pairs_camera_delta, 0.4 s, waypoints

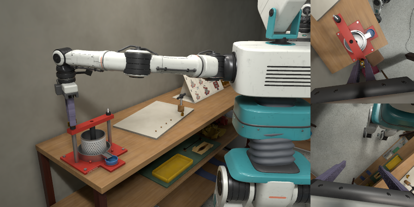R 672 -174 1286, 0 93 36, -100 -2 5, 128. L -330 72 1064, 0 93 36, 49 31 -82, 16. Base. Camera 645, 0 -93 -36

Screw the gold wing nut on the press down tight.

R: position x=+0 y=+0 z=+0 | L: position x=+0 y=+0 z=+1 rotation rx=+0.0 ry=+2.2 rz=+0.9 grip=+28 | base forward=+0 left=+0 turn_left=+0.0
